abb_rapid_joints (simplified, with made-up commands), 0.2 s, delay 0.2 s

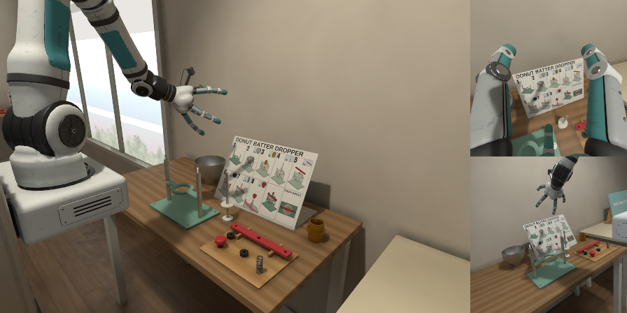R joints -30 8 132 -106 44 -79, 607 125 431, 87 -27 -42, -50 -46 -74, 158, tips 0 -90 147, 85 -28 147, 53 73 147, -53 73 147, -86 -28 147. Torso joints 786. Base. Camera -89 -682 609, 68 66 -32, 70 -72 -1
MoveAbsJ [-30.1,7.6,131.5,-106.2,43.9,-79.5], v10, fine, tool0;
g_MoveTo 158.1;
Set_thumb [0.0,-89.8,146.7];
Set_index [85.5,-27.9,146.7];
Set_middle [52.8,72.8,146.7];
Set_ring [-52.8,72.8,146.7];
Set_little [-85.5,-27.9,146.7];
Set_torso [785.8];
Set_base [0.0,0.0,0.0];

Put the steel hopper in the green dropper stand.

MoveAbsJ [-35.6,19.2,120.1,-99.5,38.1,-73.0], v400, fine, tool0;
Set_base [-0.1,0.0,0.0];
